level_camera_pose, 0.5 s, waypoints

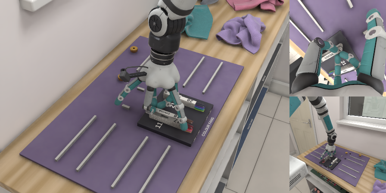R 31 660 684, -9 98 -17, 46 19 87, 11, tips 0 -13 133, 98 -32 140, 7 11 133, -8 11 131, -98 -32 140. Base. Camera 713, 0 67 74, 100 -1 0
R508665421491598483546519587011t500500500i500500500m500500500r500500500l500500500 B500500500

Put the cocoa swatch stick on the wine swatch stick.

R508666421491598483546519587000t500504497m501500500r501498499
